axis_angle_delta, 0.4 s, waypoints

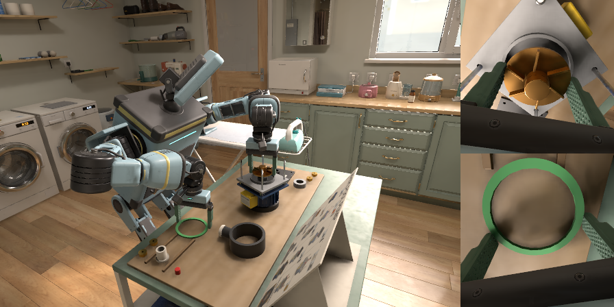R 372 -218 25, -2 -7 -100, -96 -27 4, 106. L 528 15 156, 0 1 -100, -98 -21 0, 76. Base. Camera 931 -845 633, -49 78 -39, 86 52 -5

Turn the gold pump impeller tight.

right position: 0.0 0.0 0.0; gripper: 9.8
left position: 0.0 0.1 0.0; rotation: 0.00 0.01 -1.00 55.3; gripper: 6.9
base: 0.0 0.0 0.0
